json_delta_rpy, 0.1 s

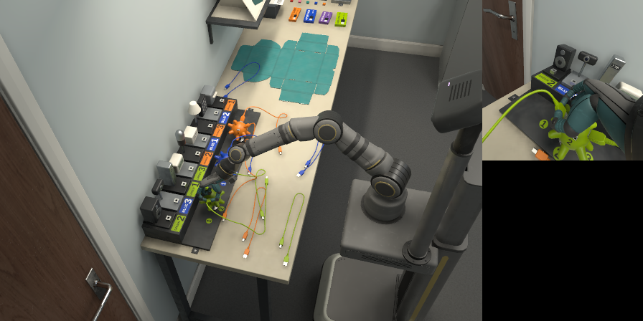R 650 135 105, -5 47 -88, 99 14 1, 5, tips 16 26 91, 16 50 92, 5 37 53. Base. Camera 180 1013 1491, 23 -60 -77, -96 -28 -7

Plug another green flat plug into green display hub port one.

{"arm": {"position": {"x": -0.5, "y": 0.2, "z": -0.5}, "rotation": {"roll": 0.0, "pitch": -0.2, "yaw": 0.5}, "grip": 0.00, "thumb": {"thumb_x": 0.3, "thumb_y": 1.6, "thumb_z": -0.9}, "index": {"index_x": 0.5, "index_y": -1.6, "index_z": -1.0}}}
